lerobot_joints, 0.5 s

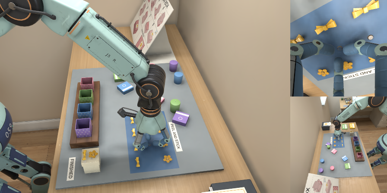R joints 18 48 78 2 47 -52, 558 -190 19, 0 -1 -100, 84 54 0, 18, tips 0 -17 133, 15 9 133, -15 9 132. Torso joints 291. Base. Camera 438 -690 673, 15 74 -66, 98 -20 1
{"j1.pos": 18.0, "j2.pos": 48.0, "j3.pos": 77.9, "j4.pos": 2.2, "j5.pos": 47.3, "j6.pos": -51.8, "grip.pos": 13, "thumb_x.pos": 0.0, "thumb_y.pos": -16.5, "thumb_z.pos": 132.8, "index_x.pos": 14.8, "index_y.pos": 8.7, "index_z.pos": 132.7, "middle_x.pos": -14.8, "middle_y.pos": 8.5, "middle_z.pos": 132.5, "t1.pos": 291.3, "forward.pos": 0.0, "left.pos": 0.0, "turn_left.pos": 0.0}

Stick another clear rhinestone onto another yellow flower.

{"j1.pos": 17.9, "j2.pos": 49.2, "j3.pos": 77.7, "j4.pos": 2.8, "j5.pos": 46.5, "j6.pos": -52.2, "grip.pos": 13, "thumb_x.pos": 0.0, "thumb_y.pos": -17.3, "thumb_z.pos": 132.4, "index_x.pos": 14.8, "index_y.pos": 8.3, "index_z.pos": 132.7, "middle_x.pos": -14.7, "middle_y.pos": 8.0, "middle_z.pos": 133.1, "t1.pos": 291.2, "forward.pos": 0.0, "left.pos": 0.2, "turn_left.pos": 0.0}
